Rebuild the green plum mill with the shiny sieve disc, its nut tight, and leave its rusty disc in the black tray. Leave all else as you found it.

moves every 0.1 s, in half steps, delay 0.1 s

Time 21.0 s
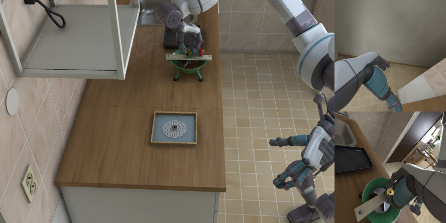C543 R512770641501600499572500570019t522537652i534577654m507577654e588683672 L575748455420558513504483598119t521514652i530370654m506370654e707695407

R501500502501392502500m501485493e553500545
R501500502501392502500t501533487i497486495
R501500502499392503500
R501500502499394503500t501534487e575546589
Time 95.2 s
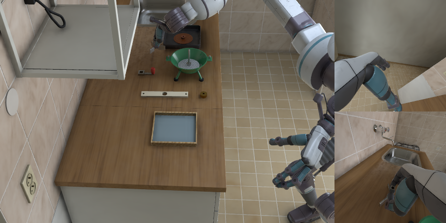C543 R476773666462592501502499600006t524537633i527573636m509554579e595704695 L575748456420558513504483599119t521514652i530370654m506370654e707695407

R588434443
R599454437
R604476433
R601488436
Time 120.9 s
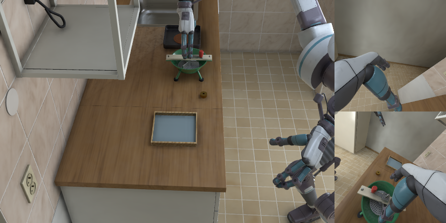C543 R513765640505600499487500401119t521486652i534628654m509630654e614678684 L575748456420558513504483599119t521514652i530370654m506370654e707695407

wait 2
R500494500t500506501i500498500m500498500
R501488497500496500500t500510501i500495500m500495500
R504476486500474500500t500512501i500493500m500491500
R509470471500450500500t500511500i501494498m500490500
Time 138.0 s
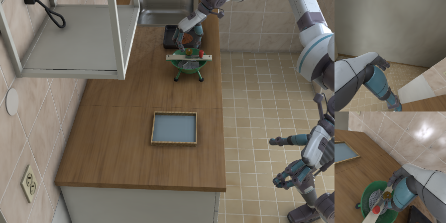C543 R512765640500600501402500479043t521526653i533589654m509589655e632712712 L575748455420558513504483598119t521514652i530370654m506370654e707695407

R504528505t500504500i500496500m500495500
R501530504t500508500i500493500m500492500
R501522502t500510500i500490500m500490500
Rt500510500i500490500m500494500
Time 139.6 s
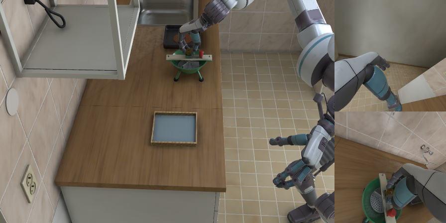C543 R512770640500600500435500576019t522538652i533577654m505576654e617692697 L575748455420558513504483599119t521514652i530370654m506370654e707695407

R501500502500592500500t504542481m502480490e417472442
R499500504500596500500t503540483i497479492m502481491
R499500503499602498500t503538484i496481493m501482492e420468426
R500500500499608498500t502536485i497483493m500483492
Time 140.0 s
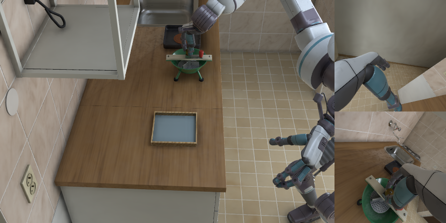C543 R512770640499600500490500600019t522537652i534577654m508577654e600686684 L575748455420558513504483599119t521514652i530370654m506370654e707695407

R501500502499612498500t502534487i497483494m500484493
R501500502499612498500t502532488i497484494
R501500502499612498500t501531488m500485493
R501500502500612500500t501531489i497485495m500485494
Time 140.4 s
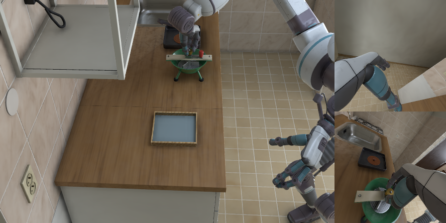C543 R512770640500600500565500576020t522537653i534576654m508577654e588682671 L575748456420558513504483599119t521514652i530370654m506370654e707695407

R503500501500610500500t501532488
R503500501500610500500t502534487i497484494m500484493
R502500499498612501500
R502500499498612501500
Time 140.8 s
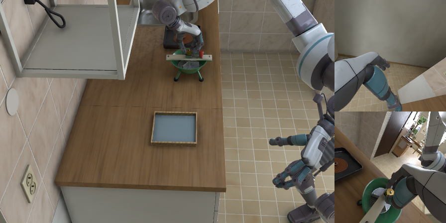C543 R512770641500600501600500505020t521537653i534576654m508577654e585683669 L575748456420558513504483599119t521514652i530370654m506370654e707695407

R502500499498612501500
R502500499498612501500e542492530
R502500499498612501500
R502500499498610501500
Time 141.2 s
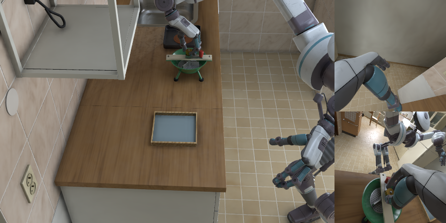C543 R513770641500600501573501431020t521537653i534576654m508577654e592681674 L575748456420558513504483598119t521514652i530370654m506370654e707696406

R499500498499610503500e579464522
R499500498499612503500t502535486i497483494
R500500500499612503500e601470529
R500500500499608503500e608494550
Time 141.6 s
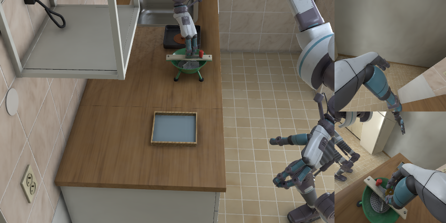C543 R513770641501600501501501400020t521536653i534576654m508577654e610674678 L575748455420558513504483598119t521514652i530370654m506370654e707695407

R500500500499574503500e578506543
R500500500499532503500
hold
R497500499t503530490i497486495m500485494
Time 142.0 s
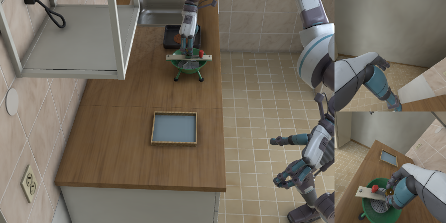C543 R513770641500600500467500406020t520537652i534576654m508578654e620675683 L575748456420558513504483598119t521514652i530370654m506370654e707696407

Rt502522493i498490496m500489495
Rt501509498i499496499m500495499e498506505
R497498499t500501500i501500500m499500500e499510511
Rt500500499i500501500m500501500e501514515
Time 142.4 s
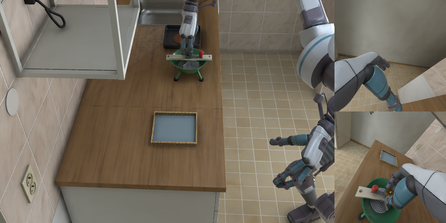C543 R513770640500600500467500406022t520535653i534577654m508578655e620676684 L575747456420558513504483599119t521514652i530370654m506370654e707695407

Re501514515
Rt500501500i499501500m500501500
R500496500t500499500i500502500m500502500
R500488500t500495500i500506500m500507500
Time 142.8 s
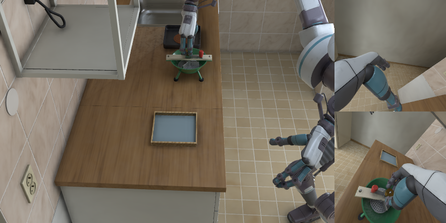C543 R513770640500600500468500405026t520533653i534579654m508580655e621677686 L575748456420558513504483599119t521514652i530370654m506370654e707695407

R500478500500498500500t501491500i499511500m501509500
R500474500500484500500t501494500i499509500
R500476500500464500500i500504500
R498486501502432499500
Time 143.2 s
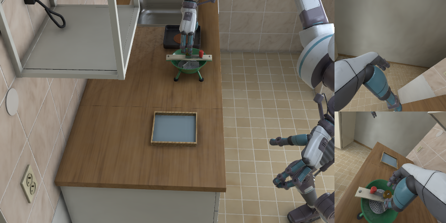C543 R513765640499600500479500402042t521526653i533589654m509589655e619679687 L575747455420558513504483598119t521514652i530370654m506370654e707695407

R497496499501402497500t500500501
R497504499501386497500
R496504501501384497500
R498500501501388497500e407518458
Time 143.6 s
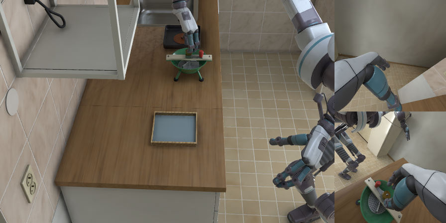C543 R512764641499600500552501414042t521526654i534589654m509589655e600691689 L575748456420559513504483599119t521514652i530370654m506370654e707695407

R501500497501392497500
R502500495503392497500
R500502500504388499500
R498502501502384499500
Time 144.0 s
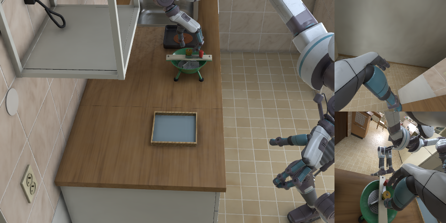C543 R513764640499600500597501476042t521526654i534589654m509589655e587692680 L575748455420558513504483599119t521514652i530370654m506370654e707695407

R500502500502382499500
R501500497504384499500e492490484
R501498497504386499500e512466479
R501498497502386499500e539424459
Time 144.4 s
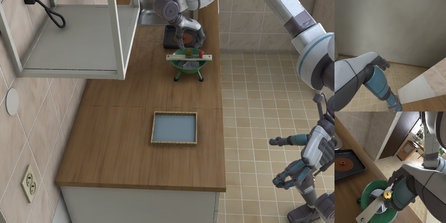C543 R512764641500600499584500555042t521526654i534589654m509589655e585690677 L575748456420558513504483599119t521514652i530370654m506370654e707695407

R502498499503384501500e556432479
R503498501503382501500
R503502501503382501500e567498549
R499502503501384502500e580500555
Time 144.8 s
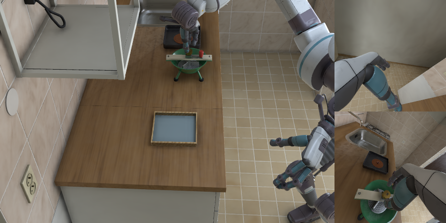C543 R512764641501600500505500600042t521526654i534589654m509589655e597683679 L575748456420558513504483598119t521514652i530370654m506370654e707696406

R500500500501388502500e583520571
R503500497501392502500e590522571
R503502497501396502500e600504551
R502500499500398500500e602506546
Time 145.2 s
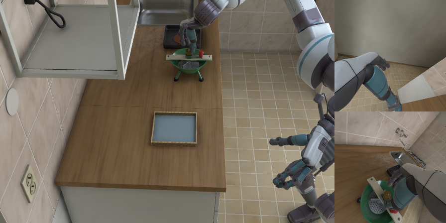C543 R512764640501600501442500581042t521526654i534589654m509589655e615684691 L575747456420558513504483598119t521514652i530370654m506370654e707696406

R502498499498402501500
R502500499498404501500e570580582
R501502502499408503500
R501502502499412503500
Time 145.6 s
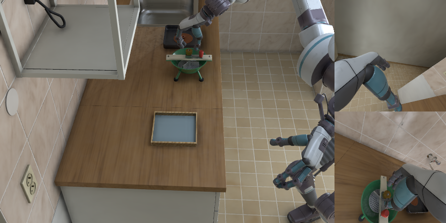C543 R513764641501600501404500526042t521526654i534589654m509589655e630697704 L575747456420558513504483598119t521514652i530370654m506370654e707696406

R499502498498416501500
R499500496498432501500
R497500499498464501500
hold
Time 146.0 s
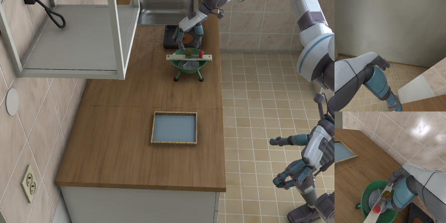C543 R512764641500600501402500480042t521526654i534589654m509589655e633711712 L575748456420558513504483598119t521514652i530370654m506370654e707696406

hold
hold
R502516499t501505500i500498501m500496500
R500532500t501508500i500495501m500493500
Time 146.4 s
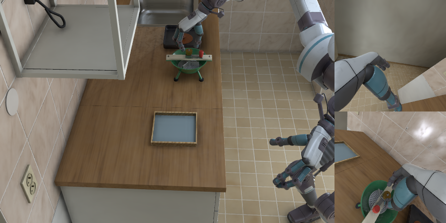C543 R513765640500600500402500480040t521528654i534588655m509588655e633711712 L575748455420558513504483598119t521514652i530370654m506370654e707695407

R500532500t500510500i500491500m500490500
R500522500t500505500m500494500
Rt500499500i500493500m500494500
Rt500502499i500497500m500498499
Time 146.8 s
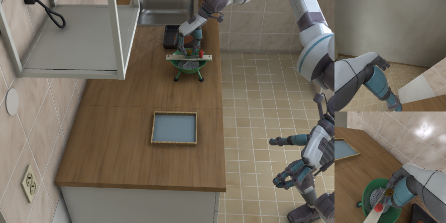C543 R513770640500600500402500481026t521534654i534579655m509580655e633712712 L575748456420558513504483599119t521514652i530370654m506370654e707695407

Rt502520494i499492497m500490496
Rt504539486i497484494m499482492
R500500500500504500500t506550476i496478491m498476488
R500500500500530500500t505544481i497481493m499478490
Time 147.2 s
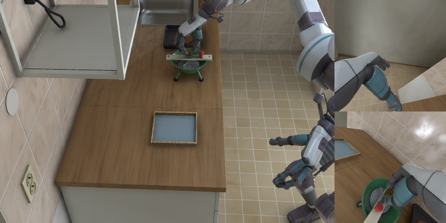C543 R513770640500600500402500482020t522537653i533577654m507578654e633711712 L575747456420558513504483599119t521514652i530370654m506370654e707695407

R498500501500560500500t504537485i498484494m500482492
R497500499500576500500t504540483i497481493m501481491e469456470
R497500499500582500500t504542481i496481492m500480490
R497502499500586500500t505540483i496482493m500481491
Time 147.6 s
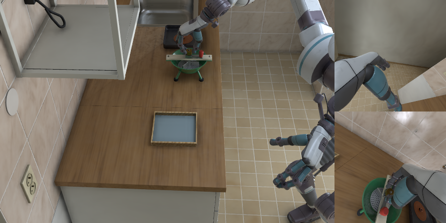C543 R513770640500600500405500530020t521537653i534576654m508578654e628702707 L575748455420558513504483599119t521514652i530370654m506370654e707696407

R498500501502588499500t505538484i497484493m499481491
R498500501502590499500t505536485i497484494m499482492
R498500501502590499500t504535486i497485494m500483492e415464442
R498500501502592499500i497485495e411478444
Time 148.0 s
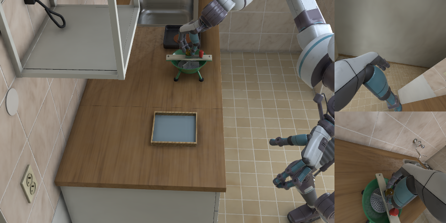C543 R513770640500600500442500581020t521538653i534577654m508579654e613691695 L575748455420558513504483599119t521514652i530370654m506370654e707695407

R499500503499596498500e414478439
R501500502499602498500e419470428
R501500502499608498500
R501500502501612497500
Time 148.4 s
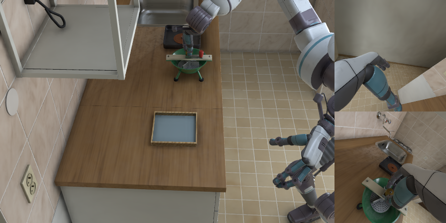C543 R512770640499600500510500599020t521537653i534577654m509579654e596686681 L575748455420558513504483599119t521514652i530370654m506370654e707695407

R501500502499612498500
R501500502500612500500
R503500501500612500500
R503500501499612498500
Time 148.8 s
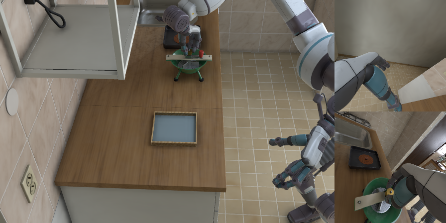C543 R512770640499600501579500561020t521537653i534577654m509578654e586683670 L575748456420558513504483599119t521514652i530370654m506370654e707695407

R503500501497610499500
R503500501498610501500
R502500499498612501500e513500513
R502500499498612501500
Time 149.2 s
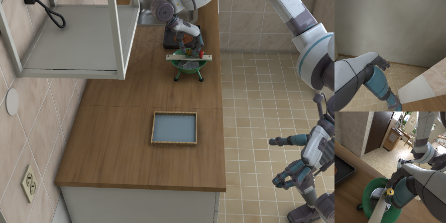C543 R512770641500600501599500485020t521537653i534577654m509578654e585684670 L575748456420558513504483599119t521514652i530370654m506370654e707695407

R502500499498612501500
R504500499498610501500
R501500497498610501500e570476531
R501500497499612503500
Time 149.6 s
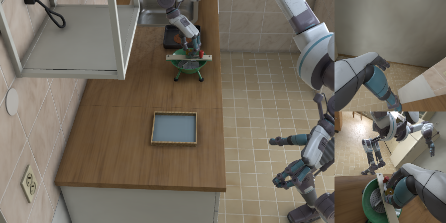C543 R512770641501600501558500419020t521537653i534577654m509578654e596681676 L575747456420558513504483599119t521514652i530370654m506370654e707695406

R501500497499612503500
R502500499499610503500e601472529
R500500500499606503500e605494549
R499500498499574503500e579506545
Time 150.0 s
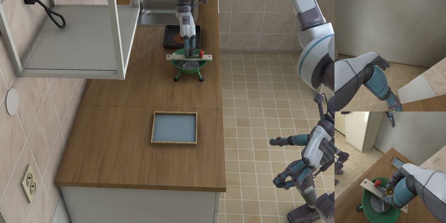C543 R513770641501600501482501402020t521537653i534577654m509578654e615675681 L575748455420558513504483598119t521514652i530370654m506370654e707696406

R499500498499532503500
hold
R499500496501500502500
hold
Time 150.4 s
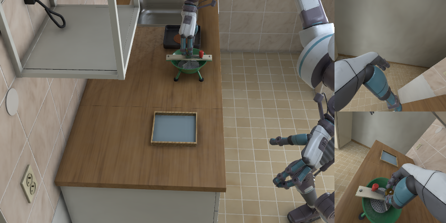C543 R513770641501600500468500405020t521537653i534577654m509578654e620675684 L575748456420558513504483599119t521514652i530370654m506370654e707695407

hold
Rt504531488i498486495m499484493e501508508
R499498496t502515496i499494498m500493497
Rt499500500i499500500m501500500e503516516
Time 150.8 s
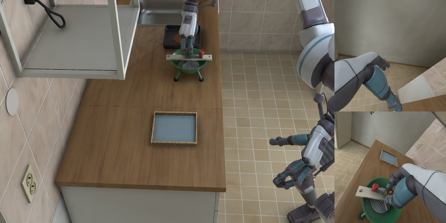C543 R513770641500600500467500405021t521537653i534577654m509578654e620676685 L575748456420558513504483599119t521514652i530370654m506370654e707695407

R499498498t500499500i499501500m500501500
Ri500501500m500501500e502512512
R500496500i500501500m500501500
R499486498t500500499i500502500m500502500
